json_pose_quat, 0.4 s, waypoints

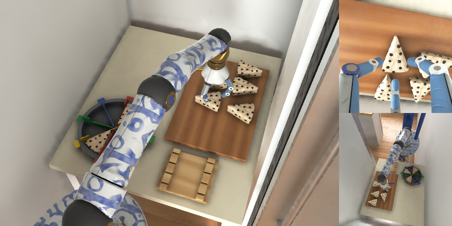R 684 -149 76, -1 1 -100, 92 -38 -1, 57, tips 0 -37 147, 31 18 146, -32 18 147. Base. Camera -169 -293 1167, 54 20 -82, 30 -95 -3
{"arm": {"position": [0.684, -0.149, 0.076], "rotation": [0.004, -0.831, -0.556, 0.002], "gripper": 0.057, "thumb": [0.000, -0.037, 0.147], "index": [0.031, 0.018, 0.146], "middle": [-0.032, 0.018, 0.147]}, "base": [0.000, 0.000, 0.000]}

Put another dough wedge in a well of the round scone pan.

{"arm": {"position": [0.685, -0.153, 0.047], "rotation": [0.001, -0.831, -0.556, 0.005], "gripper": 0.063, "thumb": [0.000, -0.040, 0.147], "index": [0.034, 0.020, 0.146], "middle": [-0.035, 0.020, 0.147]}}
